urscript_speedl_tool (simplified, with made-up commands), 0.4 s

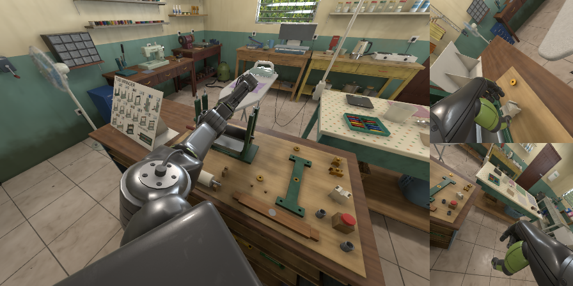R 449 177 -195, 0 100 0, 70 0 71, 25, tips 15 19 124, 15 75 125, 6 43 74, -10 40 66, -21 39 60. L 56 422 699, -6 99 -9, 85 1 -52, 45, tips 15 -17 124, 21 -77 125, 4 -77 125, -13 -77 122, -27 -79 109. Base. Head 59 42. Camera 527, 0 67 74, 100 0 0

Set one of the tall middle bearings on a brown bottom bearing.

right: speedl(in_tool([0.000, 0.000, 0.000, 0.00, 0.00, 0.00]), a=5)
right: rq_move(187)
right: set_thumb([0.000, 0.000, 0.000])
right: set_index([0.000, 0.000, 0.000])
right: set_middle([0.000, 0.000, 0.000])
right: set_ring([0.000, 0.000, 0.000])
right: set_little([0.000, 0.000, 0.000])
left: speedl(in_tool([-0.022, -0.017, 0.039, -0.04, -0.06, -0.21]), a=5)
left: rq_move(135)
left: set_thumb([0.000, 0.000, 0.000])
left: set_index([0.000, 0.000, 0.000])
left: set_middle([0.000, 0.000, 0.000])
left: set_ring([0.000, 0.000, 0.000])
left: set_little([0.000, 0.000, 0.000])
set_base([0.000, 0.000, 0.000])
set_head([0.00, 0.00])
